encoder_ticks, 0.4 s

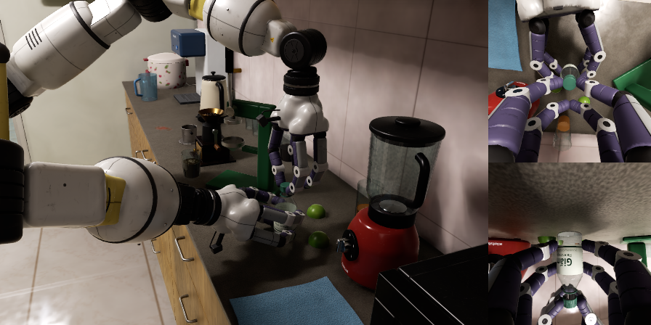R joints 100 1 -120 89 14 -37 17, 841 284 60, 68 61 -41, -67 74 0, 49, tips 30 -37 234, 29 38 234, -29 36 233, -29 -36 233. L joints 126 16 -145 67 -39 72 149, 866 300 164, 1 0 -100, -55 83 0, 24, tips 30 24 233, 29 -25 234, -29 -10 233, -29 9 233. Torso joints 566. Camera 890 -661 627, -15 91 -40, 99 17 1
3190,2055,682,3065,2204,1630,2245,49,30,-37,234,29,38,234,-29,36,233,-29,-36,233,3481,2226,401,2807,1605,2871,3741,24,30,24,233,29,-25,234,-29,-10,233,-29,9,233,566

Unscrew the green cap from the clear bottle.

3190,2054,682,3065,2205,1630,2245,34,29,-18,227,29,10,224,-29,11,225,-29,-12,226,3469,2256,449,2816,1554,2892,3920,9,29,1,223,29,10,218,-29,24,215,-29,-24,215,566
